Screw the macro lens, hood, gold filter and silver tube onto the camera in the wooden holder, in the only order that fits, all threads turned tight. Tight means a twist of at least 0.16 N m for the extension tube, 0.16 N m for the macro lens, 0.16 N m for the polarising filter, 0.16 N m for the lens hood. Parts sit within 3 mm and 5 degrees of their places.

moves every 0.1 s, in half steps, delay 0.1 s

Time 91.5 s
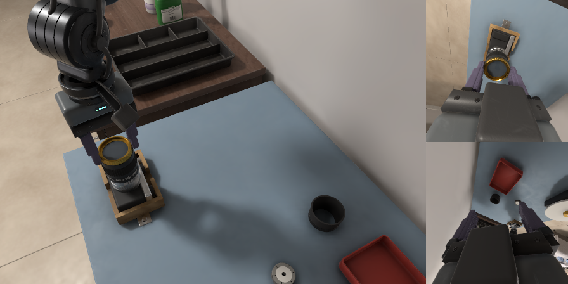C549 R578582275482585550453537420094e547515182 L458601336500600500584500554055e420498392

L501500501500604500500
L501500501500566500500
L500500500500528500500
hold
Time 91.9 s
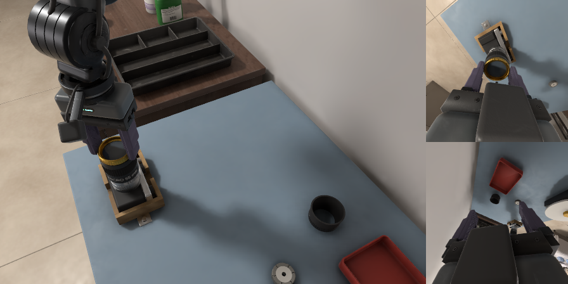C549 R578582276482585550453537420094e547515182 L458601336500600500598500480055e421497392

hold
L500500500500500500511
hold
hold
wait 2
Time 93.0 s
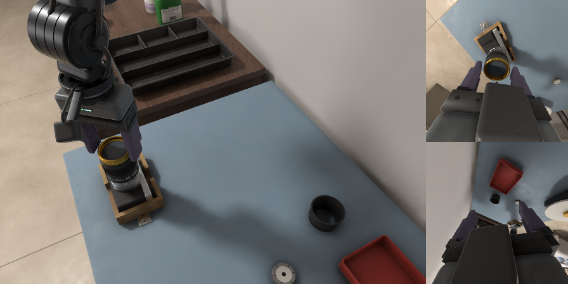C549 R578582276482585550453537420094e548515182 L458601336500600500598500481066e421497392

L500500500500410500500
L500500500500408500500
L500500500500408500500
L500500500500408500500
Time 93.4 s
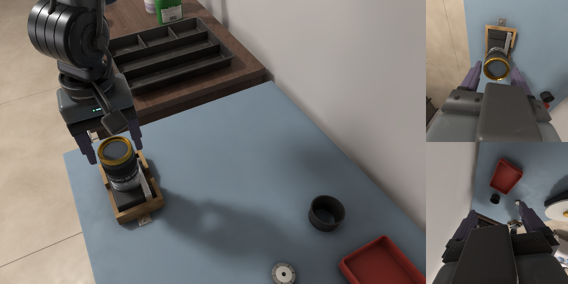C549 R578582275482585550453537420094e548515182 L459601336500600500592500539066e419498392

L501500501500408500500e501500499
L499500501500408500500
L500500500500408500500
L499500499500408500500
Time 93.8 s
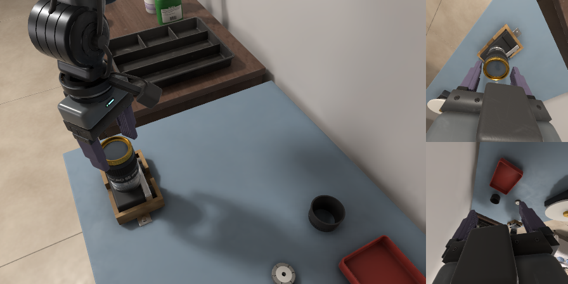C549 R578582276482585550453537420094e548515182 L459601337500600500537500593066e419498392

L501500499500410500500
L500500500500416500500
L501500501500448500500
L500500500500482500500
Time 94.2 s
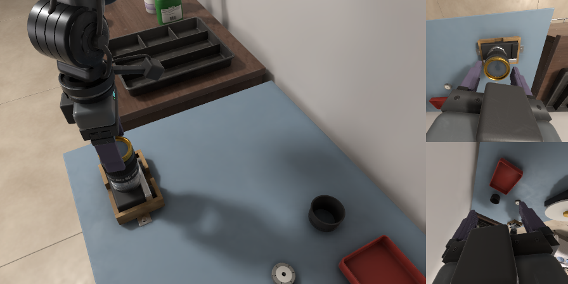C549 R578582276482585550453537420094e547515182 L459601336500600500474500597066e417500391

L500500500
hold
L500500500500500500482
hold
L500500500500504500500
L500500500500510500500
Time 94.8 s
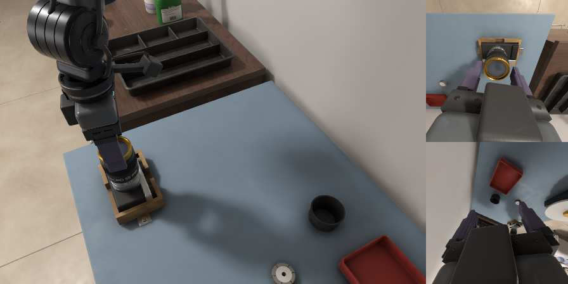C549 R578582276482585550453537420094e547515182 L459601336500600500471500596066e417500391

L500500500500520500500
L500500500500554500500
L500500500500590500500
L499500501501606501490e514494503
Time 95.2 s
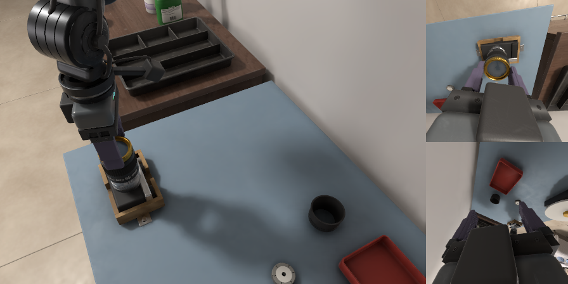C549 R578582275482585550453537420094e547515182 L459601336500600500483500599055e417500391

L497500500500610500500
L500500500500610500500
L500500500500610500490
L501500501500612500490
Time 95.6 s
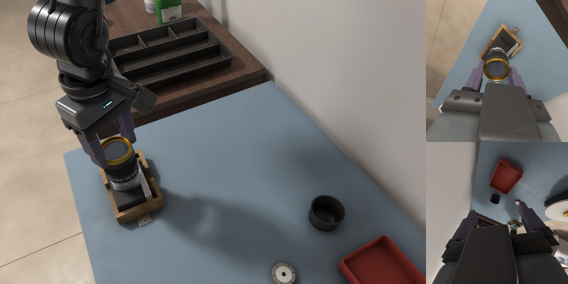C549 R578582276482585550453537420094e548515182 L458601336500600500564500577055e419499392

L500500500500612500490e513490504
L501500501500612500500
L501500499500604500500
L500500500500566500500
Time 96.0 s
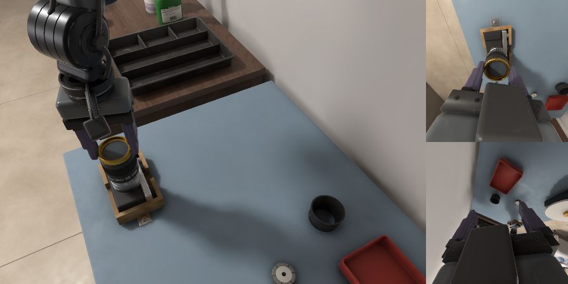C549 R578582276482585550453537420094e547515182 L458601337500600500600500506055e421497392

L500500500500528500500
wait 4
L500500500500502500511
hold
hold
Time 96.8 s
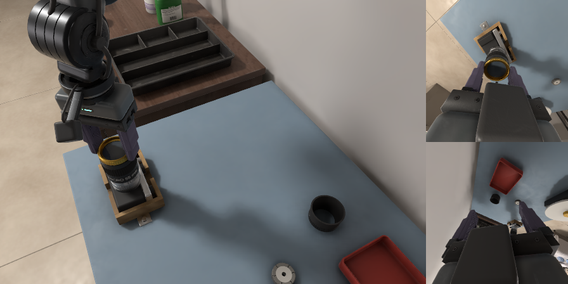C549 R578582276482585550453537420094e547515182 L458601336500600500597500477055e421497392

hold
hold
hold
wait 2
L501486499500476500516
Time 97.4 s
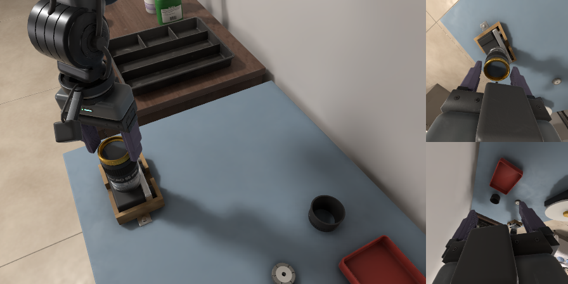C549 R578582276482585550453537420094e547515182 L458601336500600500597500477066e421497392

L503472500500448500500
L513468499500424500500
L531470494500406500500
L568488489500396500500
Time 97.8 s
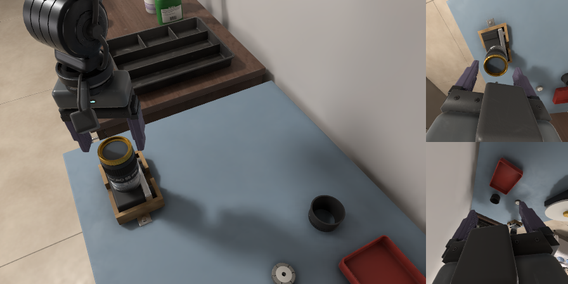C549 R578582276482585550453537420094e547515182 L460596336500600500599500512082e421496393

L600510484500394500500e593528483
L615526481500394500500e603532473
L617532481500394500500e596538463
L617534481500396500500
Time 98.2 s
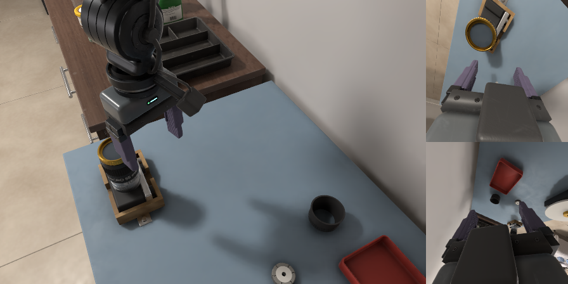C549 R578582275482585550453537420094e547515182 L479597333500600500561500579082e438501389

L617532479500396500500
L619532480500394500500
L619534480501394499500
L617532481501396499500
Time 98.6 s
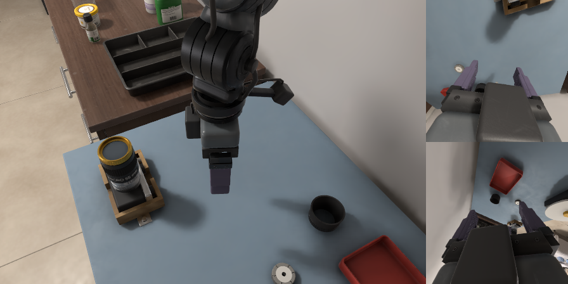C549 R578582276482585550453537420094e548515182 L505605329500600499485500599082e457510378

L617532481501396499500
L619534480501396499500
L616532480501396499500
L599526486501394499500
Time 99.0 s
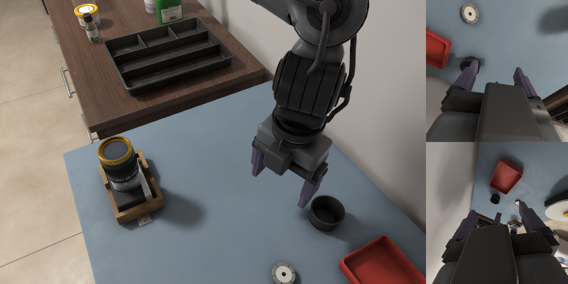C549 R578582276482585550453537420094e548515182 L531612325500600500419500559082e473517361

L576522491501400499500
L549516496501420499500
L531510497501444499500
L514504500501472499500
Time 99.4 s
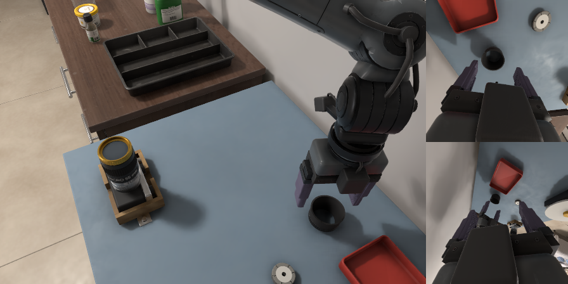C549 R578582275482585550453537420094e548515182 L548617322499600500400499490082e484519343

L504500501501492499500
hold
hold
hold
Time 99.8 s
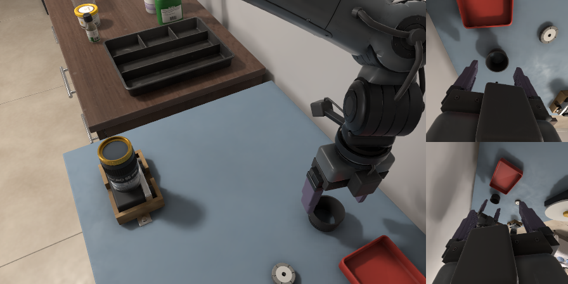C549 R578582276482585550453537420094e548515182 L550617322500600500403500477082e485519341

L501514501500500500497
L501528501
L499536499
L500536497
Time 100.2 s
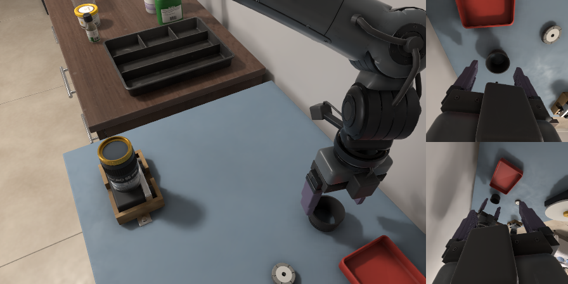C549 R578582276482585550453537420094e548515182 L550620322500600500403500477082e486520339

L500536500
L500536500
L500528500
L500518500
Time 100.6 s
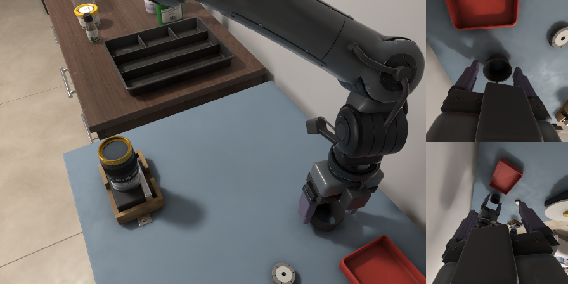C549 R578582275482585550453537420094e548515182 L550627322500600500403500478079e487521332

hold
hold
hold
L500500500500500500460
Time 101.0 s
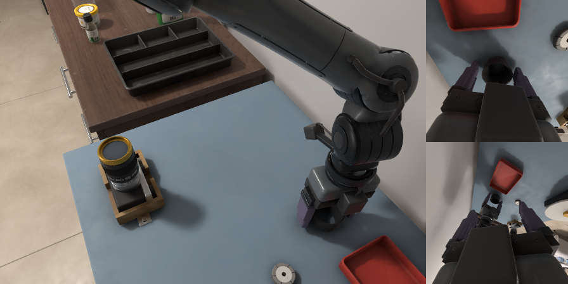C549 R578582276482585550453537420094e548515182 L550631322500600500403500478079e488521329

L500500500500500500460
L500500500500500500460
hold
L500500500500500500460
L500500500500500500460
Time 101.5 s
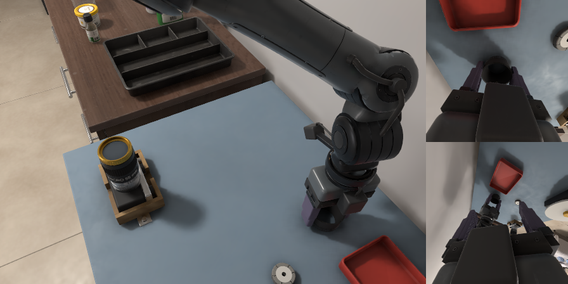C549 R578582276482585550453537420094e548515182 L550631322500600500403500478058e488521329

L500502500500500500490
L500502500500500500490
L499494499500488500490
L497480500500466500500
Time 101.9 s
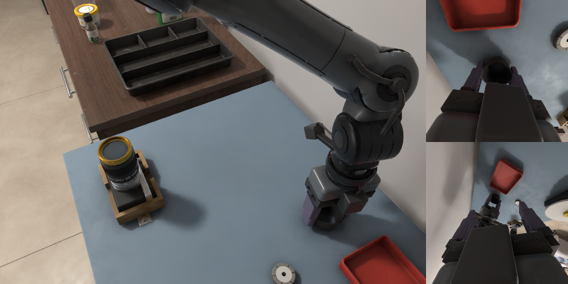C549 R578582276482585550453537420094e548515182 L550631322500600500403500477058e488521329

L483466503500454500500
L465458507500456500500
L445456510500458500500
L422454513500456500500
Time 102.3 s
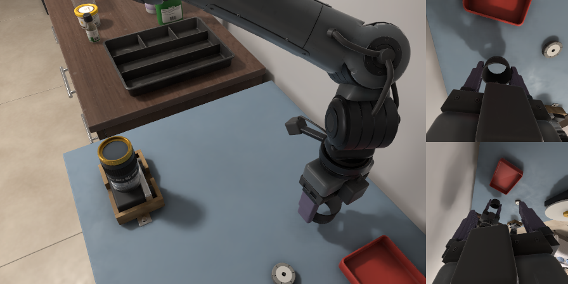C549 R578582276482585550453537420094e548515182 L545623323501600501415501447058e481524341

L400452516499450501500e408526578
L387454520499448501500e412506582
L385454521499448501500e425480586
L385454519499446501500e437458589
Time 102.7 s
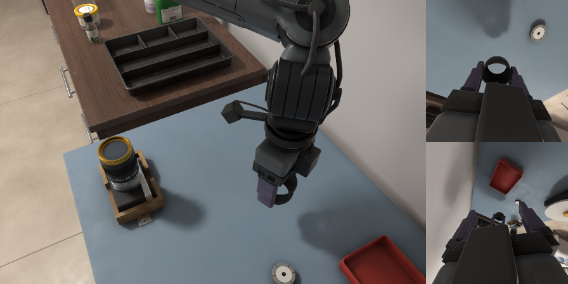C549 R578582276482585550453537420094e548515182 L524612326502600501441502420058e462529358

L383456519499446501500e442444586
L381456517500448503500e446434579
L381456517499448504500e448426572
L383456519497446503500e448420567
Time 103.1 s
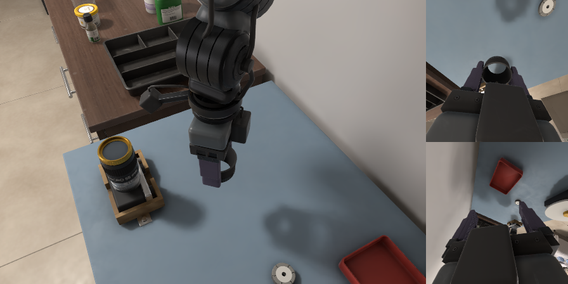C549 R578582276482585550453537420094e548515182 L498602330501600502477502403058e449518377

L383456519499446501500e442422558
L380456519499448501500e425432547
L384458517499448501500
L400474516499446501500
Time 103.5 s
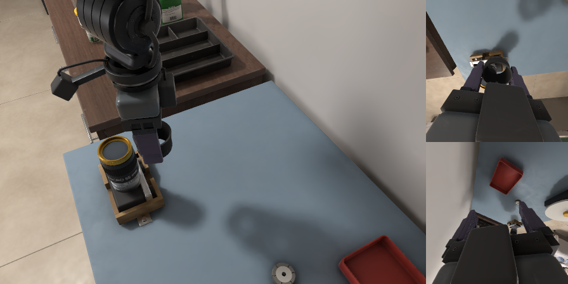C549 R578581276482585550453537420094e547515182 L473592334501600501517501401058e435501390

L421492511499446501500
L455508506499450501500
L483518503499456501500
L499514501500472500500
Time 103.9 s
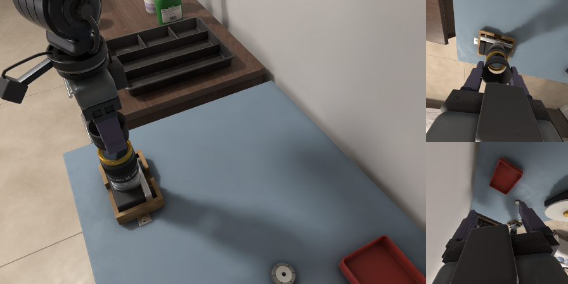C549 R578582276482585550453537420094e547515182 L459591336500600500554500416058e418496392

hold
L500500500
L500500500500500500500
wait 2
L499506499500500500504
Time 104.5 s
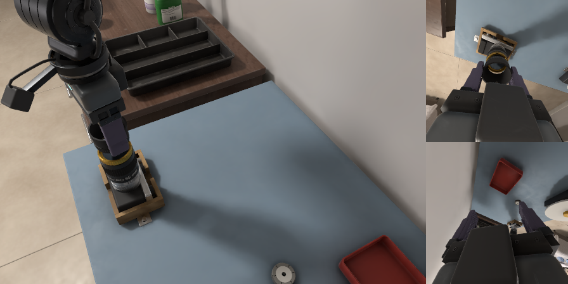C549 R578582275482585550453537420094e547515182 L458593336500600500561500421058e417497392

L499512499
L497516497
L499516499
L500514500
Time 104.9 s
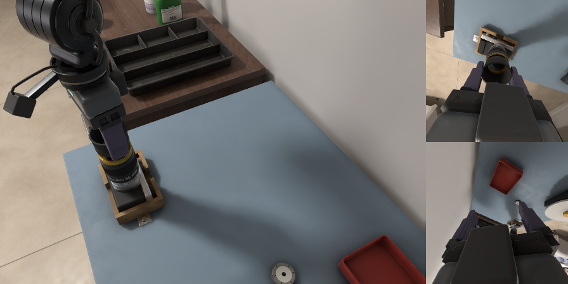C549 R578582275482585550453537420094e547515182 L458595336500600500561500421058e417498392

L503510500500508500500
L501504499500546500500
L500504500500588500500
L501504499499606501500e507494504
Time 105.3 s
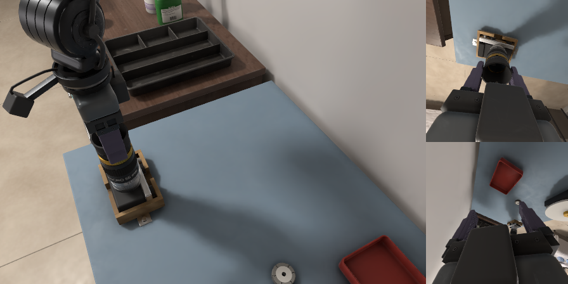C549 R578582276482585550453537420094e547515182 L458597336500600501540501408058e417499391

L501504499499610501500
L501504499500612500500
L501504499499612499500
L501504499499612501500e510492504
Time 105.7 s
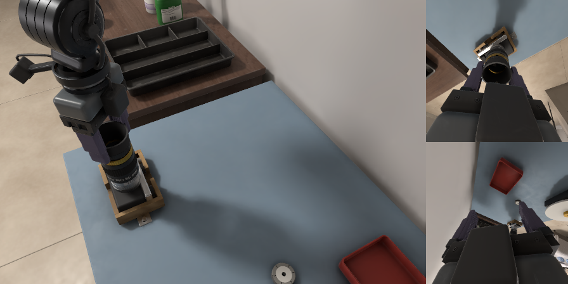C549 R578582276482585550453537420094e547515182 L458597336500600501459501409058e418498392

L501504499500610500500
L501504499500610500500
L501504499500610500500
L500504497500612500500
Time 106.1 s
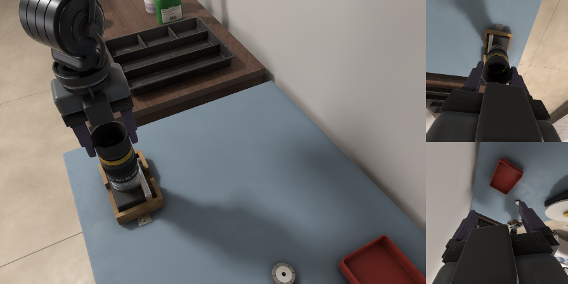C549 R578582276482585550453537420094e547515182 L458597337500600500409501459058e419496392

L500504497500612500500e511492503
L500504497500612500500
L500504497500612500500
L499504499500610500500
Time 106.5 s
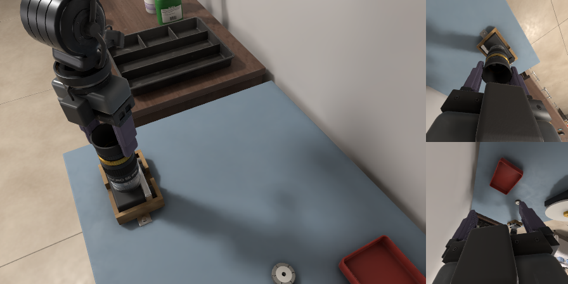C549 R578582276482585550453537420094e547515182 L459597336501600500413500550058e421495393

L499504499500610500500
L499504499500612500500
L499504499500612500500e511492503
L499504499500610500500
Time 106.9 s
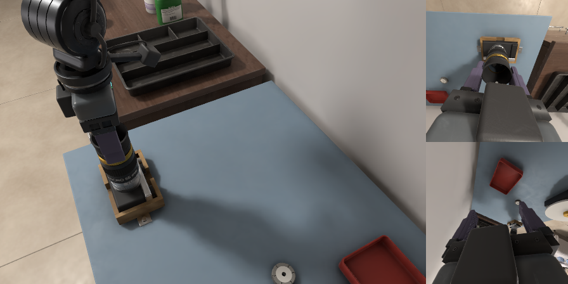C549 R578582276482585550453537420094e548515182 L459597336500600500479500598058e421494393

L497502500500612500500
L497502500500612500500
L497502500500610500500
L499502501500610500500
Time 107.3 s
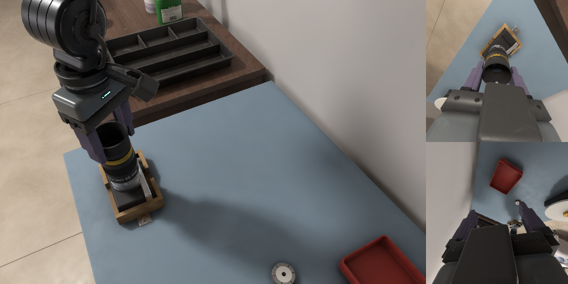C549 R578582275482585550453537420094e547515182 L459597336500600500558500581058e423493393

L499502501500612500500e510490504
L499502501500612500500
L499502501500602500500
L499502501500564500500
